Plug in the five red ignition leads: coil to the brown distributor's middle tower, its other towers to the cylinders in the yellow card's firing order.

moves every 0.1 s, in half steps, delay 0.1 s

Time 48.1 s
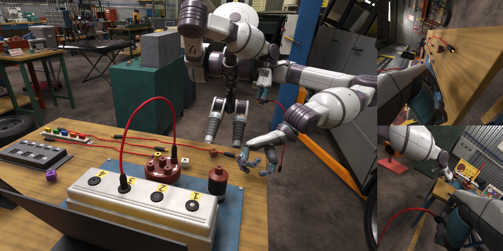C528 R593606504501600500459501409003t524541634i527572635m509556578e503514494 L559628394478576439594500466014t524466633i526418636m509446593e690576472

hold
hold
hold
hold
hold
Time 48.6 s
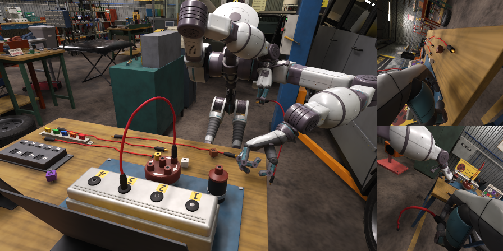C528 R593606504501600500459501409003t524541634i527572635m509556578e503514494 L559628394478576439594500466014t524466633i526418636m509446593e690576472

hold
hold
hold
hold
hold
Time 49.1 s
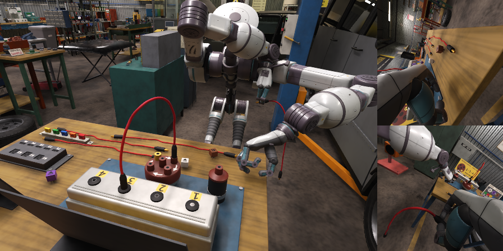C528 R593606504501600500459501409003t524541634i527572635m509556578e503514494 L559628394478576439594500466014t524466633i526418636m509446593e690576472

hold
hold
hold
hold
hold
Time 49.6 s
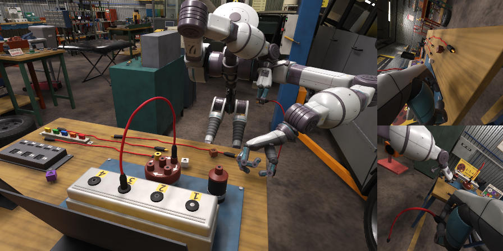C528 R593606504501600500459501409003t524541634i527572635m509556578e503514494 L559628394478576439594500466014t524466633i526418636m509446593e690576472

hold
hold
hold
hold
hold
